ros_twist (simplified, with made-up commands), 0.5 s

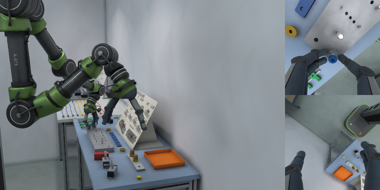R 401 -359 1147, 0 0 -100, -70 71 0, 126, tips 0 -75 146, 12 74 147, -12 74 147. L 396 559 858, 0 2 -100, -80 -59 -1, 24, tips 0 22 146, 12 -20 146, -12 -20 146. Base. Camera 175 -1329 1453, 28 94 -21, 96 -29 0

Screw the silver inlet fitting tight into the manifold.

right_twist: {linear: {x: -0.001, y: 0.000, z: 0.000}, angular: {x: 0.00, y: 0.00, z: 0.00}}
right_gripper: {position: 0.126}
right_thumb: {thumb_x: 0.000, thumb_y: 0.000, thumb_z: 0.000}
right_index: {index_x: 0.000, index_y: 0.000, index_z: 0.000}
right_middle: {middle_x: 0.000, middle_y: 0.000, middle_z: 0.000}
left_twist: {linear: {x: 0.003, y: -0.002, z: 0.000}, angular: {x: -0.01, y: 0.00, z: 1.75}}
left_gripper: {position: 0.025}
left_thumb: {thumb_x: 0.000, thumb_y: 0.000, thumb_z: 0.000}
left_index: {index_x: 0.000, index_y: 0.000, index_z: 0.000}
left_middle: {middle_x: 0.000, middle_y: 0.000, middle_z: 0.000}
cmd_vel: {linear: {x: 0.000, y: 0.000}, angular: {z: 0.000}}
